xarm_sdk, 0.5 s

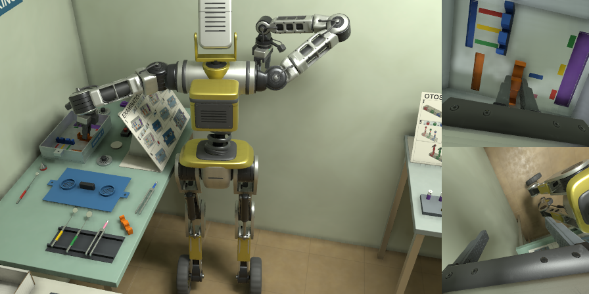R 249 -180 1134, 0 0 -100, -94 34 0, 110. L 143 599 860, -7 22 -97, 98 -17 -10, 17. Base. Camera -1548 -123 2105, 79 6 -61, 6 -100 -1
right.set_servo_cartesian([249.3, -180.4, 1133.5, 180.0, -0.1, -109.8])
right.set_gripper_position(850)
left.set_servo_cartesian([143.4, 598.7, 859.9, -173.8, -11.9, 79.0])
left.set_gripper_position(134)
base.move(0.0, 0.0, 0.0)

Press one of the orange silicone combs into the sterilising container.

right.set_servo_cartesian([249.1, -180.7, 1133.4, 180.0, -0.1, -109.8])
left.set_servo_cartesian([142.0, 591.2, 851.7, -173.9, -12.0, 79.1])
left.set_gripper_position(0)
base.move(0.1, 0.0, 0.0)
